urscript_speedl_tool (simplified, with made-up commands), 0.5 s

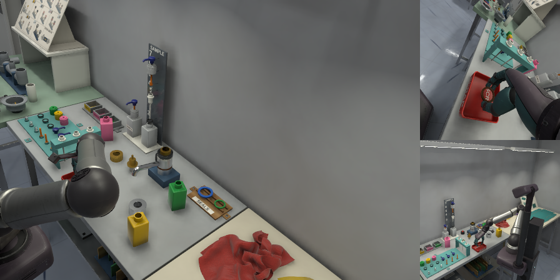R -349 811 897, 0 100 0, -53 0 85, 34, tips 16 22 124, 24 71 125, 6 71 125, -10 43 56, -22 41 51. Base. Camera 857, 7 55 83, 99 -13 0

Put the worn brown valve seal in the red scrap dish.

speedl(in_tool([0.000, 0.001, 0.034, 0.00, 0.00, 0.00]), a=5)
rq_move(199)
set_thumb([-0.001, -0.040, 0.010])
set_index([0.003, 0.020, 0.004])
set_middle([0.000, 0.021, 0.006])
set_ring([0.000, 0.000, 0.000])
set_little([0.000, 0.000, 0.000])
set_base([0.000, 0.000, 0.000])
